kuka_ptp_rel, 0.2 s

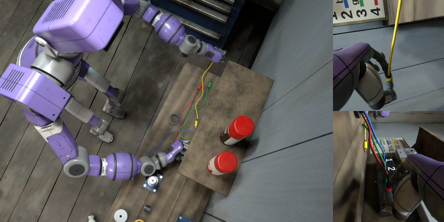R joints 53 28 -50 68 -20 24 3, 608 -63 55, 86 25 -45, -5 91 41, 1, tips 18 35 107, 18 57 108, 6 45 63, -10 44 56. L joints 30 44 -19 86 -22 -35 7, 543 473 46, 36 78 -52, -91 41 0, 2, tips 18 -33 107, 22 -55 109, 6 -45 62, -11 -43 56. Torso joints 428. Base. Camera 538 -286 1320, -9 26 -96, 90 43 3

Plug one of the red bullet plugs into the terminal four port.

R: PTP_REL {A1 2.48, A2 2.14, A3 -4.74, A4 3.49, A5 -2.15, A6 -6.44, A7 2.25}
R: GRIP(0.1)
L: GRIP(0.0)
